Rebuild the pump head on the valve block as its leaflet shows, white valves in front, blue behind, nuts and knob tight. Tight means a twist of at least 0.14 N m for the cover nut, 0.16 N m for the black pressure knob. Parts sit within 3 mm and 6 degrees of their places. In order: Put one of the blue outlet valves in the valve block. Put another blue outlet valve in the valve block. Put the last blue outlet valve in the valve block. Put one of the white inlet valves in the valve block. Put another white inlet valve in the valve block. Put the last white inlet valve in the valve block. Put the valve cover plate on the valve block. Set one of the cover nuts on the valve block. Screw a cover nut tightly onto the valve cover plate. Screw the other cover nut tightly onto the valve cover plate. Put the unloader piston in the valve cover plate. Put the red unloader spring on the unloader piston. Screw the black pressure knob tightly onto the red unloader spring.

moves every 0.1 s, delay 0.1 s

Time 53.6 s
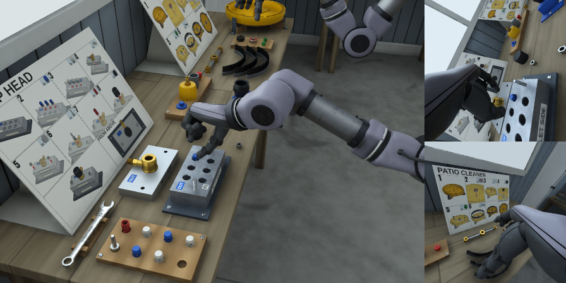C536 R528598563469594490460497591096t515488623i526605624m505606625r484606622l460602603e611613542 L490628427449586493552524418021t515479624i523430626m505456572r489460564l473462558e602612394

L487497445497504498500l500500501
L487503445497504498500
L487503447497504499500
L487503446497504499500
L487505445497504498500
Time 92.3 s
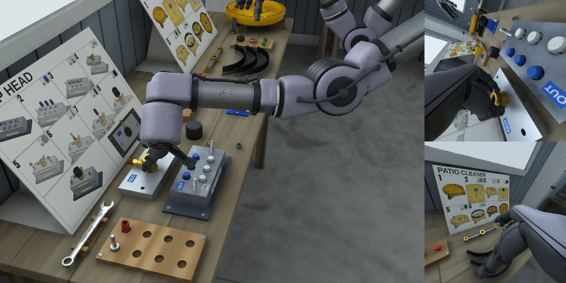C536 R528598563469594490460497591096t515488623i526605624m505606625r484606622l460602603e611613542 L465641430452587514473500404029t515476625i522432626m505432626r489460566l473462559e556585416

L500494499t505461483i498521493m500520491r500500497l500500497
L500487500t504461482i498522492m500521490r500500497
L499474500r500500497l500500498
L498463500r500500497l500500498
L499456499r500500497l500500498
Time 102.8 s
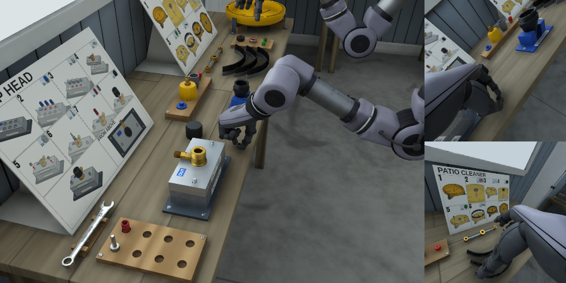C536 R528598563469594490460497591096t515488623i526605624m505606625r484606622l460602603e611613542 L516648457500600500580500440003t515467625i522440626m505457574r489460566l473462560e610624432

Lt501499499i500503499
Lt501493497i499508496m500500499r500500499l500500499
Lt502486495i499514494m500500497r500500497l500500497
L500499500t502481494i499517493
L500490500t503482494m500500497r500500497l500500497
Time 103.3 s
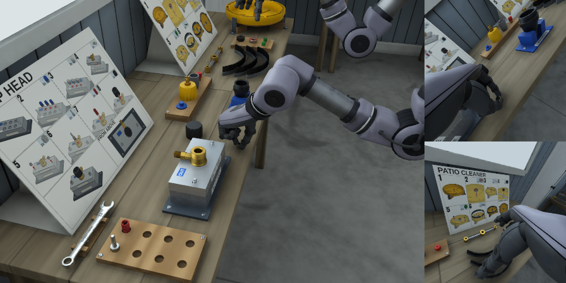C536 R528598563469594490460497591096t515488623i526605624m505606625r484606622l460602603e611613542 L516648457500600500580500440000t514465624i521443625m505457572r489460564l473462558e610624432

L500479500500499500500m500500497r500500497l500500498
L500465500500497500500t505484495m500500497l500500498
L500456499500492500500m500500497r500500497l500500498
L497453495499483500500
L493454488499474499500m500500497r500499497l500499498
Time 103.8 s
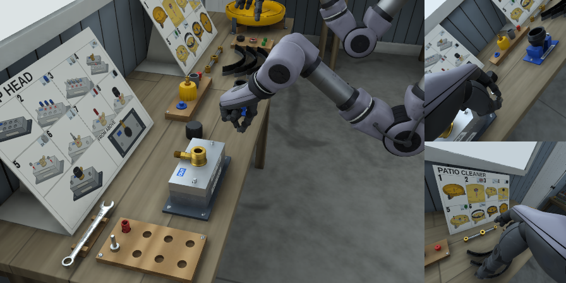C536 R528598563469594490460497591096t515488623i526605624m505606625r484606622l460602603e611613542 L516632456500600500585500447000t513464624i521443625m505457568r489460560l473462554e606623435

L487467475500469499500
L481483462500468500500t506484494m500500497r500499498l500499498
L478494453499468500500
L477498452499468500500
L476499452500467500500m500499499r500499499l500499499
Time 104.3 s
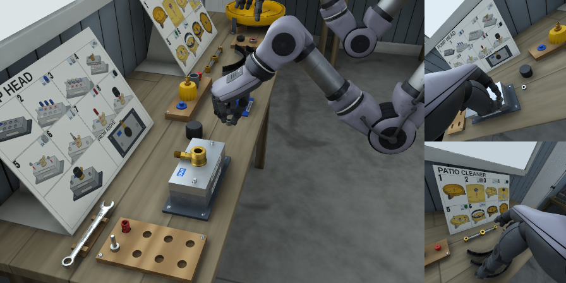C536 R528598563469594490460497591096t515488623i526605624m505606625r484606622l460602603e611613542 L508620439501600500600499500000t514464624i521443626m505457564r488459557l473461552e597620433

L477500453500468500500
L477500453499468500500
L477501453499468500500
L477505454499471501500
L479510458499477500500
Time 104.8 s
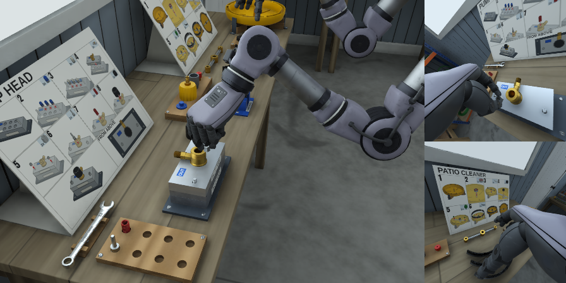C536 R528598563469594490460497591096t515488623i526605624m505606625r484606622l460602603e611613542 L495620413500600501581499559000t514464624i521443626m505456563r488458556l472460551e585613418

L487517472499486500500
L494521488
L500517497
L500507500
hold
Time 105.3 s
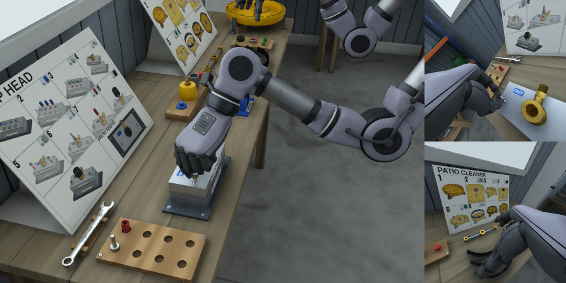C536 R528598563469594490460497591096t515488623i526605624m505606625r484606622l460602603e611613542 L492628405501600501573499568000t514464624i521443626m505456563r488458556l472460551e584612415

hold
L501504499497500504500
L501507499494500506500
L501508500496500505500
L499505500
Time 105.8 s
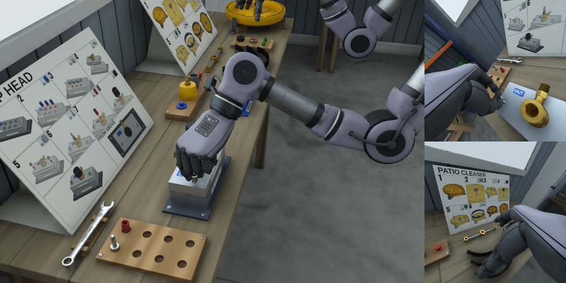C536 R528598563469594490460497591096t515488623i526605624m505606625r484606622l460602603e611613542 L491629405495600495573507568000t514464624i521443626m505456563r488458556l472460551e587614416

L500505500
L501506500500503499500
L501506500500520499500
L500506500500540499500t506485495i499518492m500499499r500499500l500499500
L500504499500549500500
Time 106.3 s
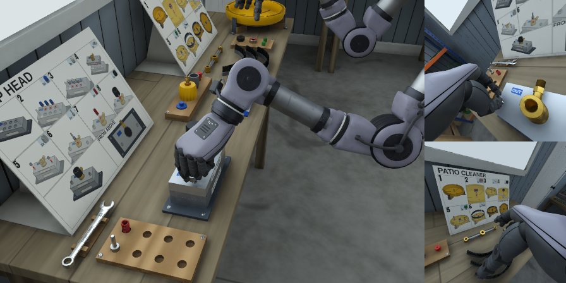C536 R528598563469594490460497591096t515488623i526605624m505606625r484606622l460602603e611613542 L491630405493600496585508552000t514463624i521443626m505456563r488458556l472460551e590615413

L499501499500551500500
L499501500501551500500
L499501501501553500500
L500502500501551499500
L500501501502549500500
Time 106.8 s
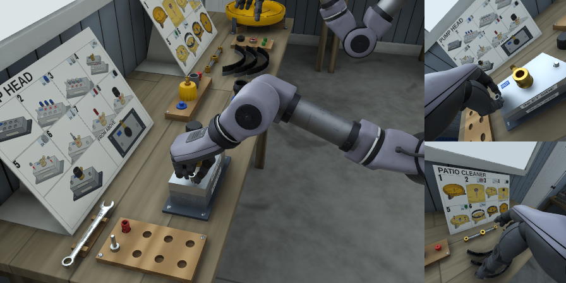C536 R528598563469594490460497591096t515488623i526605624m505606625r484606622l460602603e611613542 L490631405494600502590507456001t516464624i521443626m505455562r488457556l472459551e593600382

L500501501502532500500
hold
L501501501
hold
Lt502488496i499513495
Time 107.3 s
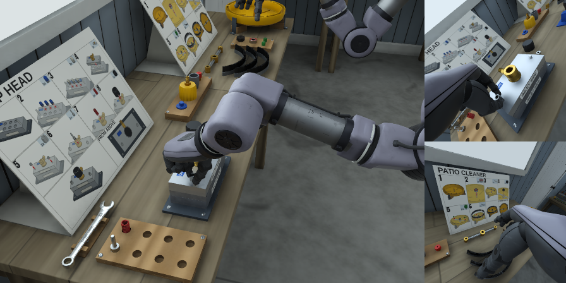C536 R528598563469594490460497591096t515488623i526605624m505606625r484606622l460602603e611613542 L490631405494600505574508433001t516464624i521443625m505455562r488457556l472459551e589596380

L501502500t501496499i500505499
L500503501t500501500i500499500
L498502505
L494500508t501501500
L488499505i500499500
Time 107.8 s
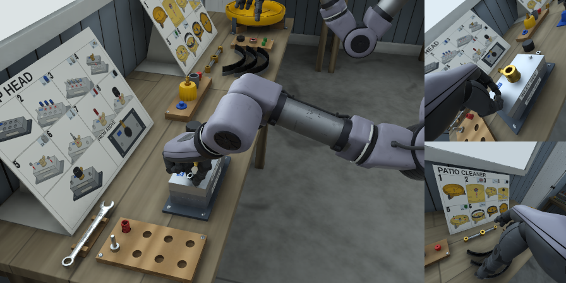C536 R528598563469594490460497591096t515488623i526605624m505606625r484606622l460602603e611613542 L489631406495600505574508433005t514468625i521442626m505455562r488457556l472459551e588596381

L485499498t501499499i500497500
L497500487t502499499i501496500
L512500478
L519500486t500501500i500498500m500501502r500501502l500501501
L516500502m500501503l500501502
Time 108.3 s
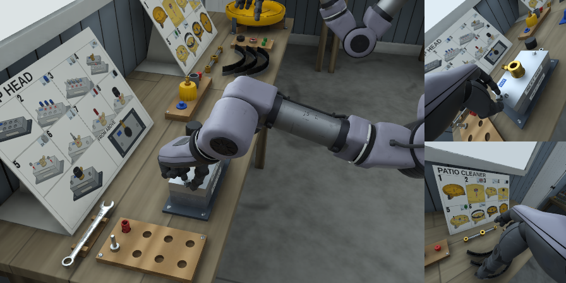C536 R528598563469594489460497591096t515488623i526605624m505606625r484606622l460602603e611613542 L490631401495600505574507433008t516469624i522438626m505455563r488457556l472460551e589594378

L515500510t499501500m500501506r500501505l500502505
L516500509m500500506r500501505
L505501515m500501504r500502504l500501503
L488500522m500500503r500501503l500500502
L480499514m500500503r500501503l500501502
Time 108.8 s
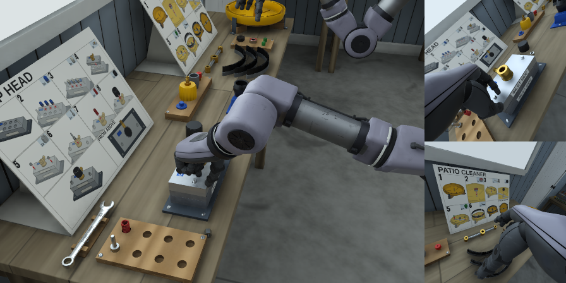C536 R528598563469594490460497591096t515488623i526605624m505606625r484606622l460602603e611613542 L494631407495600505574508433009t515470624i522437626m505456570r489459562l473462556e594594376

L483500497m500500503l500501502
L484500489r500500502l500501502
L483500489m500500501r500500501
L494501482t493499501m500500501
L509503476t492495500
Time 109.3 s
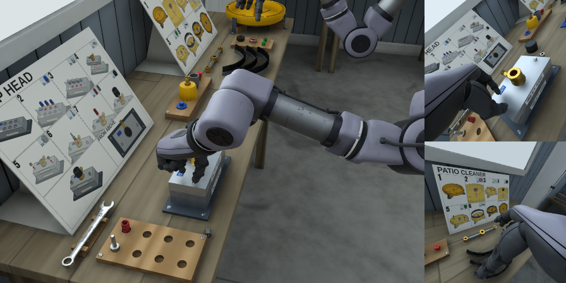C536 R528598563468594490460496591096t515488623i526605624m505606625r484606622l460602603e611613542 L486631405495600506574507433010t516472624i522437626m505456573r489460565l473463559e585596384

L519501487
L518500502t499499500
L516500510t501500500r500500501
L515501509
L504502515
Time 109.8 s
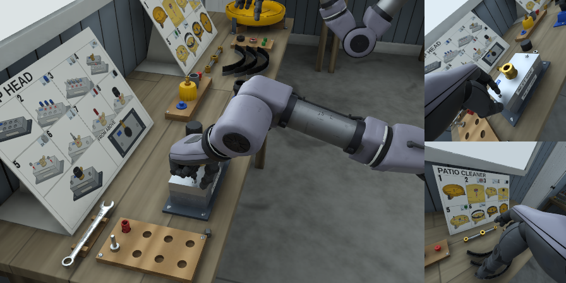C536 R528598563469594490460497591096t515488623i526605624m505606625r484606622l460602603e611613542 L494631403494600505574508433009t515470625i522436626m505456574r489460566l473463559e592593375

L488500522
L481499514
L483499498
L484500489
L483500489t496499499
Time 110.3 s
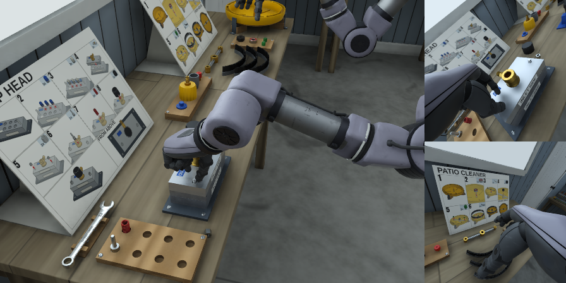C536 R528598563469594490460497591096t515488623i526605624m505606625r484606622l460602603e611613542 L489631408495600506574507433010t521471625i522437626m505456574r489460566l473463559e588598383

L493500482t490498499
L507500475t489491498
L518501486t498496499
L518501503t501499500
L516500510
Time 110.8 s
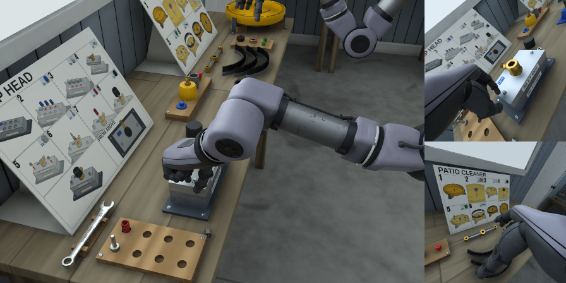C536 R528598563469594490460497591096t515488623i526605624m505606625r484606622l460602603e611613542 L491631401495600505574507433008t514470624i522437626m505456574r489460566l473463559e589594378

L515500509
L504502515
L488500522
L481499515
L484499498
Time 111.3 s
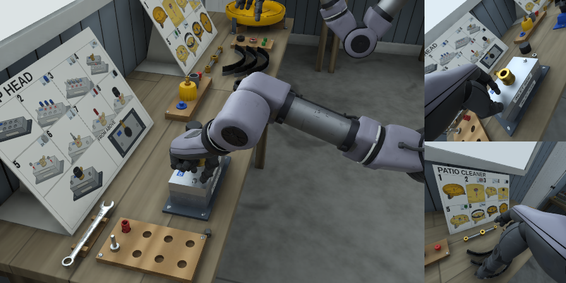C536 R528598563469594490460496592096t515488623i526605624m505606625r484606622l460602603e611613542 L491631409494600506574508433008t515470624i522437626m505456574r489460566l473463559e591597380

L484500489
L483500489
L494500481t493500500
L508502473t489497500
L517504484t491497500
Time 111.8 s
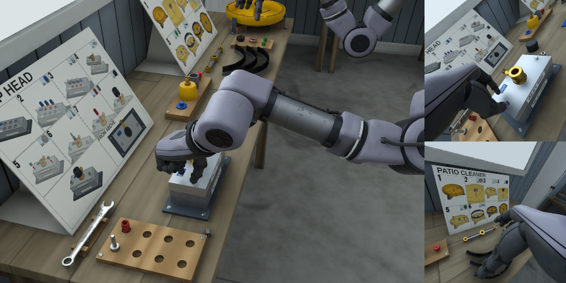C536 R528598563468594490460496591096t515488623i526605624m505606625r484606622l460602603e611613542 L487630403495600505574507434010t518471624i522437626m505456574r489460566l473463559e585596384

L517501503t497499500
L516500510t500499500
L515500508t502500500
L504501514
L488501522
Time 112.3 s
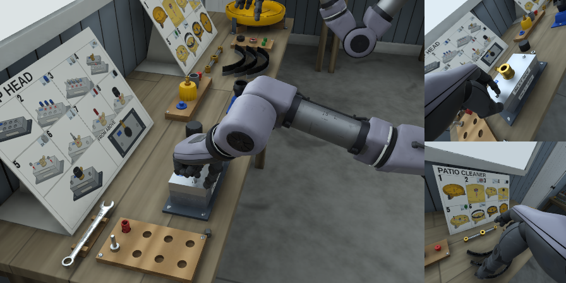C536 R528598563469594490460497591096t515488623i526605624m505606625r484606622l460602603e611613542 L495631404495600505574507433008t515470625i522437626m505456574r489460566l473463559e594593374

L481499515
L484499498
L484500489
L483500489
L494500481t490499499
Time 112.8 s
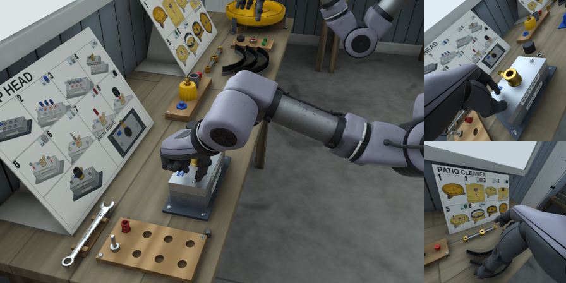C536 R529598563469594490460496591096t515488623i526605624m505606625r484606622l460602603e611613542 L487631408496600506574507434012t527474625i522437626m505456574r489460566l473463559e585597385

L507501472t485496499
L515503482t485496499
L517501503t498499500
L517501511t502500500
L515500508t503500500
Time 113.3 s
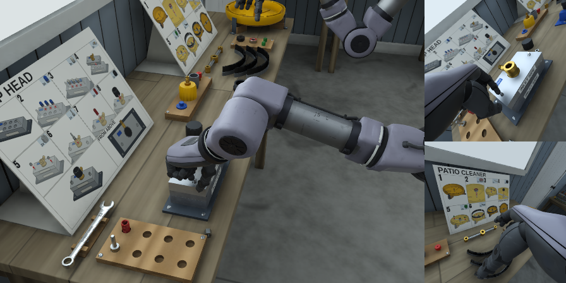C536 R528598563469594490460497591096t515488623i526605624m505606625r484606622l460602603e611613542 L492631403494600505574508434009t512470624i522436626m505456574r489460566l473463559e591594377

L504501515t502500500
L488500522
L481499515
L483499498
L484500489
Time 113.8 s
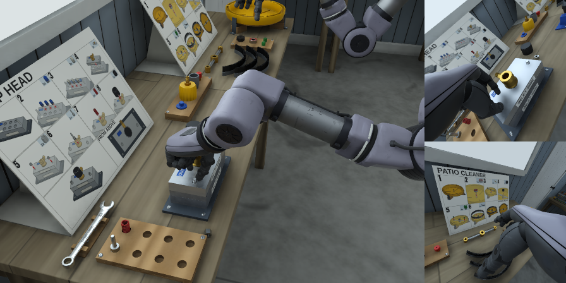C536 R528598564469594490460496591096t515488623i526605624m505606625r484606622l460602603e611613542 L490631409495600506574508433009t516470624i522437626m505456574r489460566l473463559e589598382

L483500489
L494501481t493500500
L508502473t489497500
L517504485t493498500
L518501503t498499500
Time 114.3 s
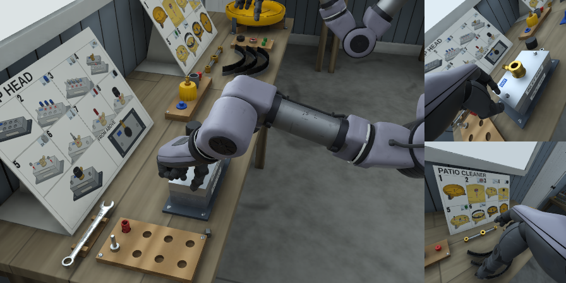C536 R528598563469594489460497591096t515488623i526605624m505606625r484606622l460602603e611613542 L490631400495600505574507434009t515471624i522437626m505456574r489460566l473463559e589594378

L516500510
L517500506t501500500
L513501502t501500500
hold
L500500501
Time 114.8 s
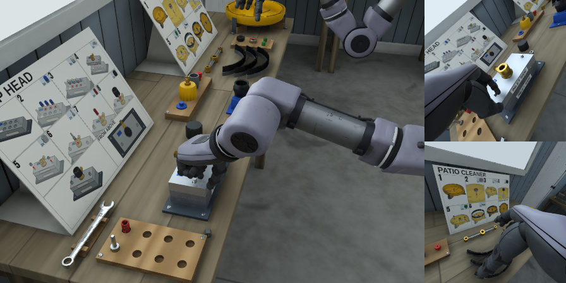C536 R528598563469594490460497591096t515488623i526605624m505606625r484606622l460602603e611613542 L496631403495600505574507433009t515470624i522437626m505456574r489460566l473463559e595592373

hold
L499500502t500502500i500498500
L489500514t500504500i500496500
L480500524t500503500
L480499516i500498500
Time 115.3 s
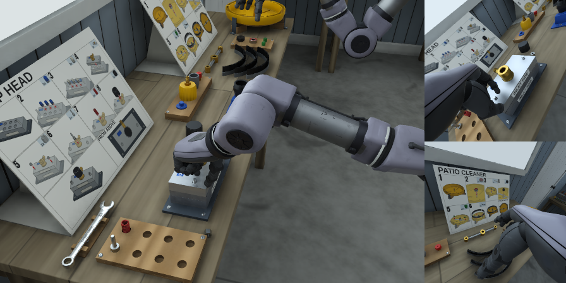C536 R528598563469594490460497591096t515488623i526605624m505606625r484606622l460602603e611613542 L493631407495600506574508433012t515473624i522434626m505456574r489460566l473463559e593595376

L484499498
L484500489
L483500488
L496500478t493499500
L512500468t488496500
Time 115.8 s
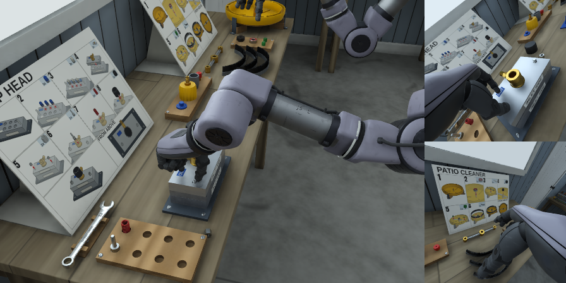C536 R529598564469594490460496592096t515488623i526605624m505606625r484606622l460602603e611613542 L486631408496600507574507434018t528478625i522433626m505456574r489460566l473463559e584597386

L518502478t488495499
L518501501t496498499
L517501512t499500500
L517498508t501501500
L513486505
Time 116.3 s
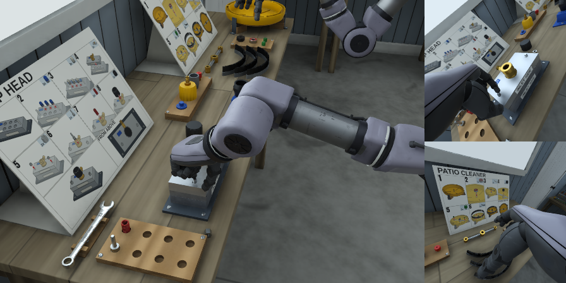C536 R528598563469594490460497591096t515488623i526605624m505606625r484606622l460602603e611613542 L494631403494600505574508433014t514473624i522433626m505456574r489460566l473463559e593593375

L505475509500502500500t501500500
L500477528500507500500
L501489547499513499500
L502499560499519499500
L501503562498523499500
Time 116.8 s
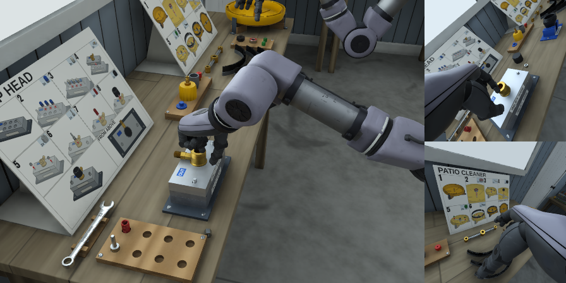C536 R528598563469594490460497592096t515488623i526605624m505606625r484606622l460602603e611613542 L497623417495600505565507424014t515474624i522433626m505456574r489460566l473463559e592594377

L501505560498523499500
L501506561498524499500
L502507560498524499500
L502511558497524499500
L501526545497522499500
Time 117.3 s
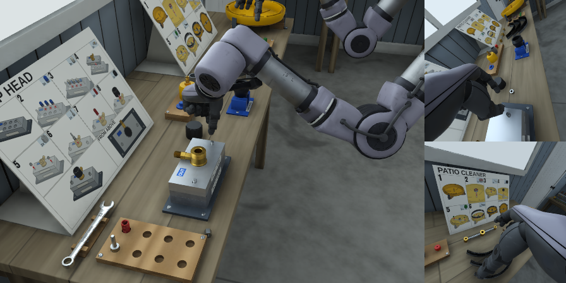C536 R528598563469594490460496592096t515488623i526605624m505606625r484606622l460602603e611613542 L498626449498600503527503404014t515474624i522433626m505456574r489460566l473463559e578607411

L501541529498520499500
L501542513499513499500
L500532504
L500518500
hold
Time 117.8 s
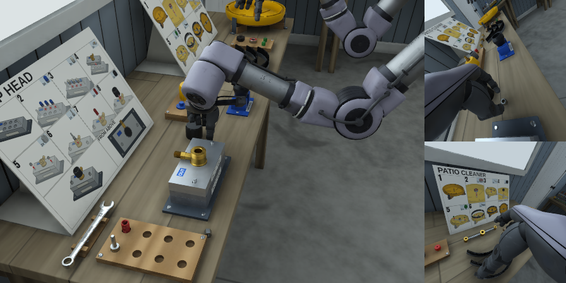C536 R528598563469594490460497591096t515488623i526605624m505606625r484606622l460602603e611613542 L498644459500600500504500400014t515474624i522433626m505456574r489460566l473463559e575608429

hold
hold
hold
L500505500500501500500t500499500i500502500
L500510500500502500500t500495500i500505500
L500509500
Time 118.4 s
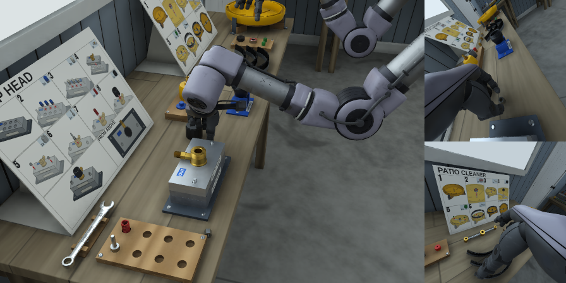C536 R528598563469594490460497591096t515488623i526605624m505606625r484606622l460602603e611613542 L498646459500600500503500400013t515473624i522434626m505456574r489460566l473463559e575608429

L499506500t500496500i500505500
Lt500496500i500505500
L500501500t500496500i500505500
Lt500496500i500506500
Lt500499500i500503500
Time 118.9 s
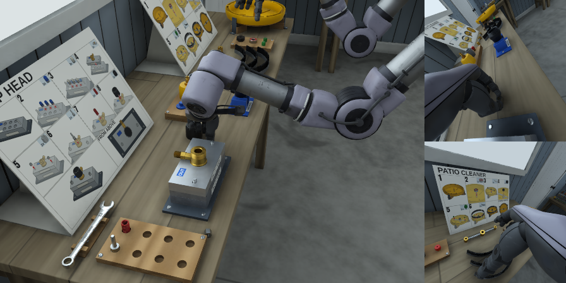C536 R528598563469594490460497591096t515488623i526605624m505606625r484606622l460602603e611613542 L498648459500600500503500400003t515467624i521441626m505456574r489460566l473463559e575608429

Lt501494498i500507497r500500499
L500499500t502487495i499513494m500500497r500500497l500500498
L500490500t502482494i499516493
L500480500500497500500m500500497r500500497l500500497
L499476500500485500500i499516493m500500497r500500497
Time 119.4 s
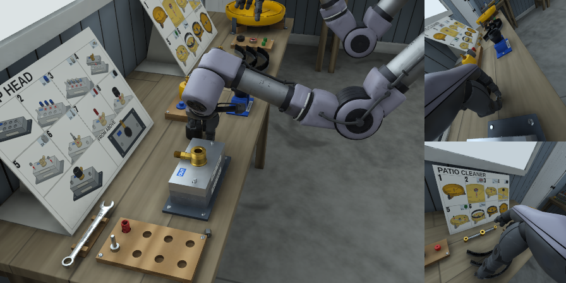C536 R528598563469594490460497591096t515488623i526605624m505606625r484606622l460602603e611613542 L498644459500600500504500400000t513464624i521444625m505456571r489460563l473463557e575608429

L500478500500472500500m500500497r500500497l500500498
L501480500500465500500t505485495m500500497r500500497l500500498
L501481500500462500500
L500483499500462500500m500500497r500499497l500499498
L500483497500462500500
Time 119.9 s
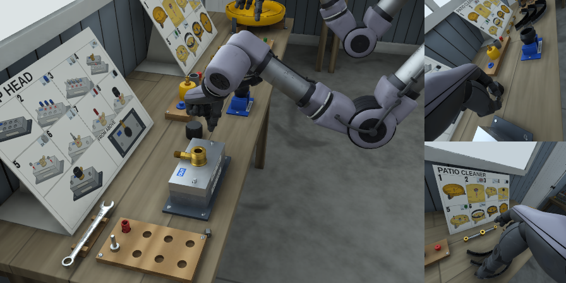C536 R528598563469594490460497591096t515488623i526605624m505606625r484606622l460602603e611613542 L498634459500600500555500416000t513464624i521444625m505456567r489460559l473463554e583613429

L501484494500462500500
L501485491499461500500t505485495m500499498r500499498l500499498
L501488488499461500500
L501492485499462500500
L502495483499462500500
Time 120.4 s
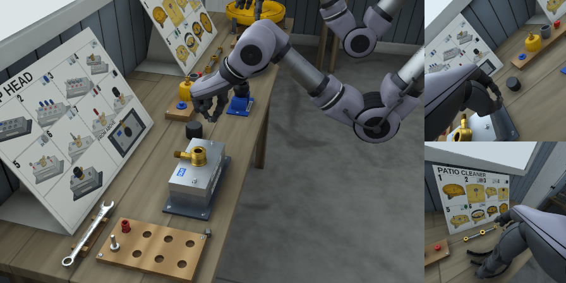C536 R528598563469594490460497591096t515488623i526605624m505606625r484606622l460602603e611613542 L499626454500600501596501471000t514465624i521444625m505455564r488458556l473461551e590617439

L502498483499462499500m500500499r500499500l500499499
L501500483499462499500
L501500482499462500500
L502501482499462500500
L502503482499463499500
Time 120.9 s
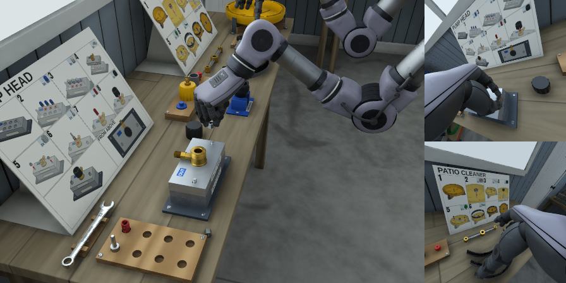C536 R528598563469594490460497591096t515488623i526605624m505606625r484606622l460602603e611613542 L500625444499600501589500546000t514465624i521444625m505455563r488457556l472460550e592617450

L501506483499473499500
L501508484499484499500
L501507490499493499500t506484495
hold
hold
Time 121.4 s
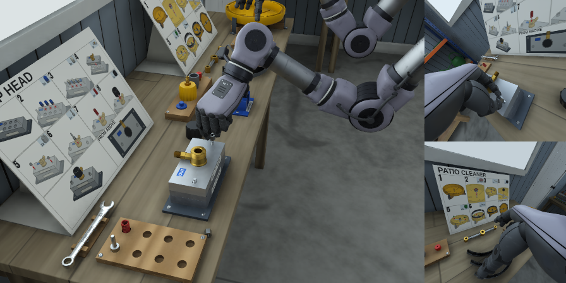C536 R528598563469594490460497591096t515488623i526605624m505606625r484606622l460602603e611613542 L500628438500600500573500568001t515465624i521444625m505455563r488457556l472460550e590616449

L500500500
hold
L501502500499500500500
L501504501498500501500
L501505501
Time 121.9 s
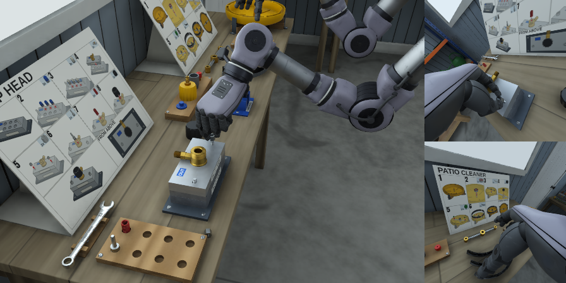C536 R528598563469594490460497591096t515488623i526605624m505606625r484606622l460602603e611613542 L500628438500600498573501568001t515465624i521444625m505455563r488457556l472460550e591617449

L501505500
L500504499
L500503499500504500500
L499501500500521500500
L499500499500539500500t503484494
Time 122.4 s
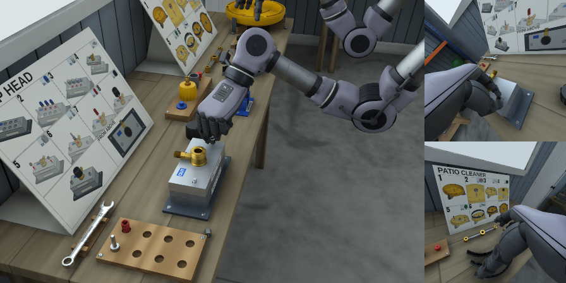C536 R528598563469594490460497591096t515488623i526605624m505606625r484606622l460602603e611613542 L500630438499600498580502559001t516465624i521444625m505455563r488457556l472460550e593618447

L499500499500549500500
L498500500500551500500
L498500500501551500500
L499500500501551500500
L499500500501551500500
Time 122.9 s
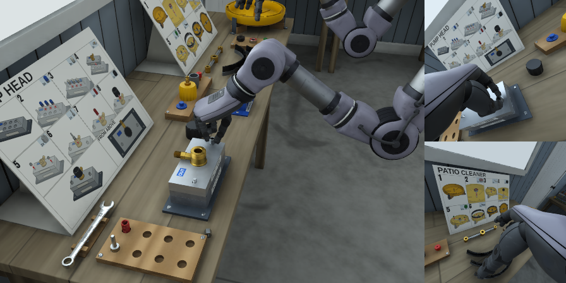C536 R528598563469594490460497591096t515488623i526605624m505606625r484606622l460602603e611613542 L500630438498600499598501482001t515465624i521444625m505455563r488457556l472460550e595620427

L499500500501548500500
L499500499501531500500
L500500499
hold
hold
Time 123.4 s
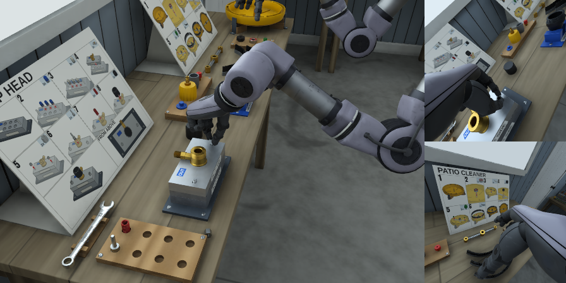C536 R528598563469594490460497591096t515488623i526605624m505606625r484606622l460602603e611613542 L499630438497600500574502433001t515465624i521443625m505455563r488457556l472460550e590613408

Lt502488496i499512495
L499501500t501496499i500504499
L497502504t500501500i500499500
L493503508
L486502506t500500499i500499500
L484501499t501497499i500498500
